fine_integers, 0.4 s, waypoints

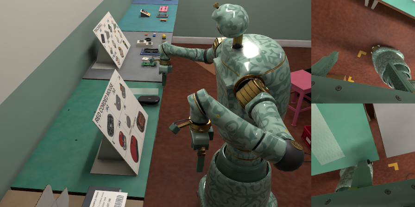R 396 -403 13, 5 15 -99, -25 -95 -16, 0. L 339 443 196, 0 0 -100, 0 -100 0, 110. Base. Camera 502 1223 903, -3 -85 -53, -100 4 -1
39607,-40334,1326,-29578,3845,-381,0,33850,44265,19614,31397,4,31,11000,0,0,0

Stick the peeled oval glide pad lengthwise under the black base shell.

39523,-40818,900,-29660,3850,-369,0,33896,44142,19656,31414,3,22,11000,-3,1,1
